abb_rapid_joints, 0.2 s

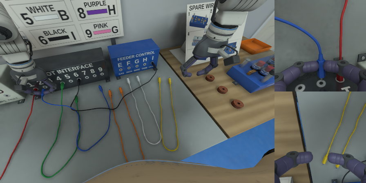R joints 145 36 -120 117 -74 37 75, 349 -272 135, 0 0 -100, 0 100 0, 22, tips 0 -20 130, 0 19 130. L joints 128 22 -136 90 -72 26 65, 440 344 42, -4 23 -97, -15 96 24, 6, tips 0 12 130, 0 -10 131. Torso joints 375. Base. Camera 109 -13 415, 59 -11 -80, -18 -98 0
T_ROB_R: MoveAbsJ [145.1,35.8,-120.3,117.0,-74.5,36.5,75.0], vmax, fine, tool0;
T_ROB_R: g_MoveTo 22.1;
T_ROB_R: Set_thumb [0.0,-19.6,130.1];
T_ROB_R: Set_index [0.0,19.1,130.4];
T_ROB_L: MoveAbsJ [127.8,22.2,-136.4,89.7,-72.5,26.2,65.3], vmax, fine, tool0;
T_ROB_L: g_MoveTo 5.6;
T_ROB_L: Set_thumb [0.0,12.4,130.4];
T_ROB_L: Set_index [0.0,-9.8,131.1];
Set_torso [375.4];
Set_base [0.0,0.0,0.0];

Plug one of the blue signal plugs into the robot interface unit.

T_ROB_R: g_MoveTo 22.3;
T_ROB_R: Set_thumb [0.0,-19.5,129.6];
T_ROB_R: Set_index [0.0,19.2,130.2];
T_ROB_L: MoveAbsJ [127.5,21.6,-136.5,88.5,-72.5,26.6,64.9], vmax, fine, tool0;
T_ROB_L: g_MoveTo 0.0;
T_ROB_L: Set_thumb [0.0,-3.6,118.4];
T_ROB_L: Set_index [0.0,15.2,112.1];
